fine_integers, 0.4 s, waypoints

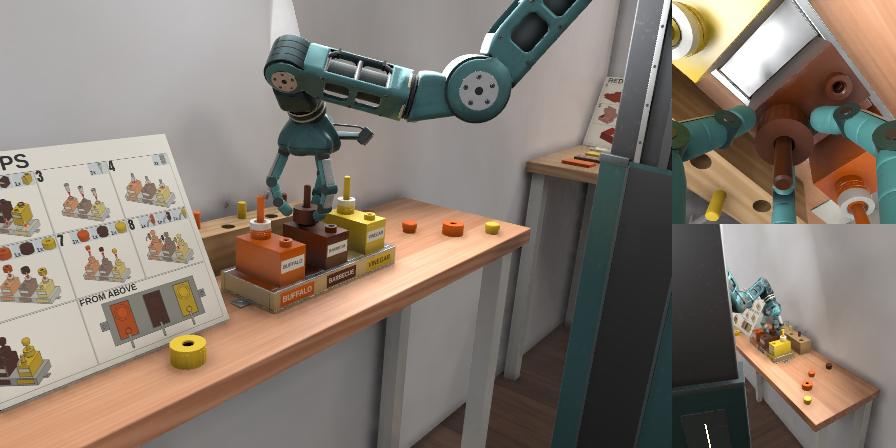R 411 -288 116, -1 0 -100, 79 62 -1, 48, tips 0 -33 152, 27 16 152, -28 16 152. Base. Camera 854 586 397, -47 -83 -30, -87 48 4
41124,-28825,11583,-13752,-28196,121,4753,0,-3259,15233,2700,1559,15181,-2809,1622,15226,0,0,0

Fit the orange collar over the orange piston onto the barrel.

41063,-28954,13897,-13478,-28399,37,5411,0,-3511,15225,2981,1732,15180,-3096,1778,15225,1,0,5
